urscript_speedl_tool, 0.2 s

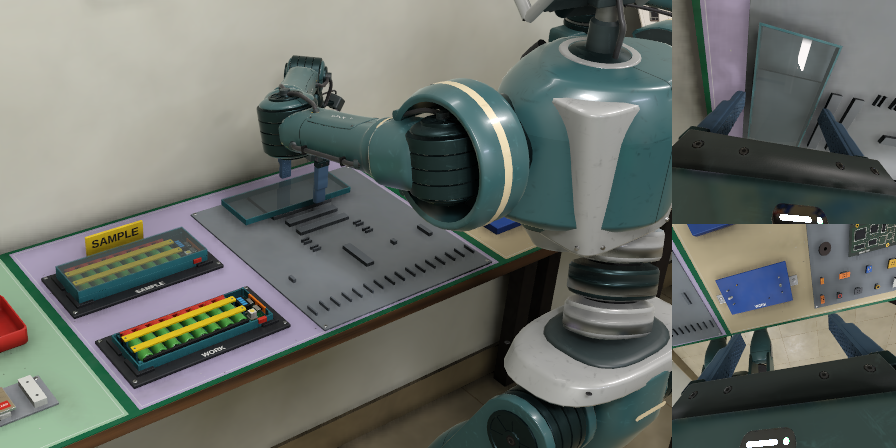R 439 713 1652, 1 100 0, 80 -1 60, 110. L -18 904 1637, 0 100 0, 59 0 -81, 96. Base. Camera 934, 2 52 86, 100 -5 0

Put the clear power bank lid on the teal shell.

speedl(in_tool([0.000, 0.000, 0.000, 0.00, 0.00, 0.00]), a=5) # right
rq_move(0) # right
speedl(in_tool([-0.001, 0.001, 0.022, 0.00, 0.00, 0.00]), a=5) # left
rq_move(32) # left
set_base([0.000, 0.000, 0.00])
